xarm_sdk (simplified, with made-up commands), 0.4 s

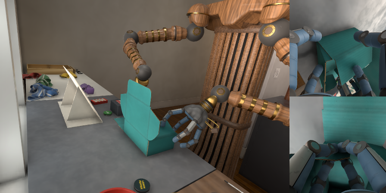R 609 -112 910, 16 0 -99, -69 72 -11, 0, tips 0 -9 176, 10 -1 177, -2 11 178, -11 2 177. L 520 131 941, 61 -25 -75, 61 76 24, 106, tips 0 59 179, 59 0 179, 1 -66 179, -70 1 179. Base. Camera 1061 598 1323, -57 -77 -29, -82 56 11
right.set_servo_cartesian([609.2, -112.4, 910.1, -173.7, 6.4, -135.7])
right.set_gripper_position(2)
right.move_thumb(0.0, -9.4, 176.1)
right.move_index(10.0, -0.6, 177.2)
right.move_middle(-1.6, 10.6, 178.0)
right.move_ring(-11.2, 1.6, 177.0)
left.set_servo_cartesian([520.3, 130.9, 941.0, 162.1, 37.9, 130.0])
left.set_gripper_position(460)
left.move_thumb(0.0, 58.9, 179.1)
left.move_index(59.3, 0.1, 179.3)
left.move_middle(1.2, -66.5, 178.9)
left.move_ring(-69.9, 0.9, 178.7)
base.move(0.0, 0.0, 0.0)

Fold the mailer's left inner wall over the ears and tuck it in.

right.set_servo_cartesian([609.9, -112.4, 902.7, -174.2, 5.6, -135.5])
right.set_gripper_position(0)
right.move_thumb(0.0, 13.2, 159.8)
right.move_index(-24.8, -0.1, 149.3)
right.move_middle(-0.3, -25.7, 148.8)
right.move_ring(24.7, 0.1, 149.1)
left.set_servo_cartesian([525.2, 122.2, 941.8, 160.6, 39.1, 130.8])
left.set_gripper_position(408)
left.move_thumb(0.0, 51.1, 177.1)
left.move_index(49.5, 0.1, 177.3)
left.move_middle(-0.4, -58.8, 177.7)
left.move_ring(-60.0, 0.3, 177.9)
